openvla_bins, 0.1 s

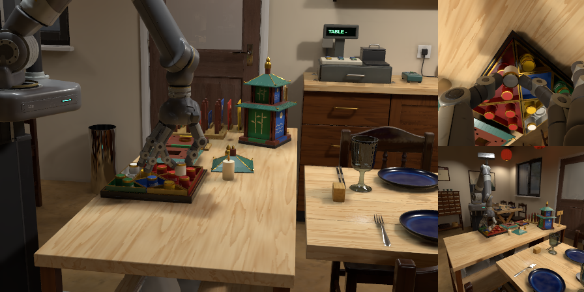R -106 38 1477, -1 97 25, -90 10 -42, 24, tips 0 -25 176, 30 103 173, 0 22 177, -30 102 173. Base. Camera 515, 2 -97 -25

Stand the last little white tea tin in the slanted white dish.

112 125 137 128 128 128 16 128 128 128 128 127 129 128 128 128 128 127 128 128 128 128
